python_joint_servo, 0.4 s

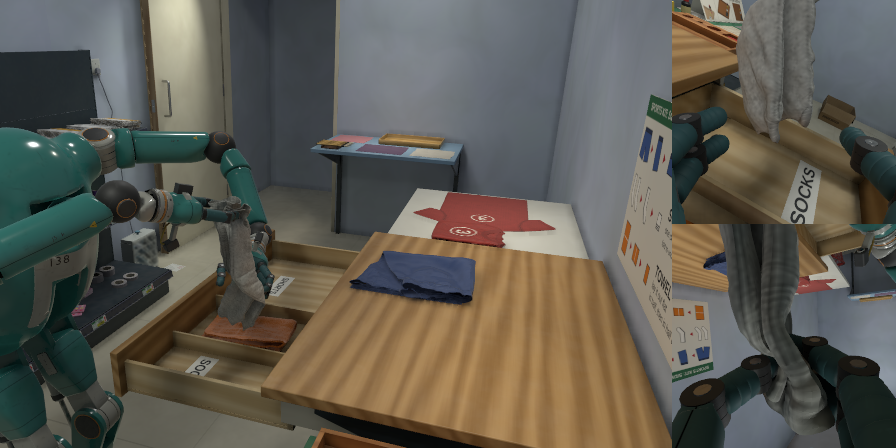R joints 75 61 -43 106 93 -34 -97, 570 -23 1132, 44 84 -30, -88 47 1, 0, tips 0 -7 146, 12 4 148, -12 6 147. L joints 90 63 -112 90 -136 -42 -39, 534 89 914, 24 -95 -19, -91 -29 29, 84, tips 0 51 145, 12 -50 147, -12 -50 147. Torso joints 459. Base. Camera 1058 -954 1476, -26 91 -33, 96 29 3
right.servo_j([1.314, 1.062, -0.753, 1.851, 1.620, -0.588, -1.686])
right.gripper.move(0.000)
right.move_thumb(0.000, -0.007, 0.146)
right.move_index(0.012, 0.004, 0.148)
right.move_middle(-0.012, 0.006, 0.147)
left.servo_j([1.579, 1.101, -1.947, 1.566, -2.372, -0.741, -0.680])
left.gripper.move(0.084)
left.move_thumb(0.000, 0.051, 0.145)
left.move_index(0.012, -0.050, 0.147)
left.move_middle(-0.012, -0.050, 0.147)
torso.move(0.459)
base.move(0.000, 0.000, 0.000)

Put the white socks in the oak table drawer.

right.move_thumb(0.000, 0.020, 0.130)
right.move_index(0.012, -0.019, 0.135)
right.move_middle(-0.012, -0.016, 0.136)
left.servo_j([1.588, 1.056, -1.940, 1.516, -2.424, -0.740, -0.740])
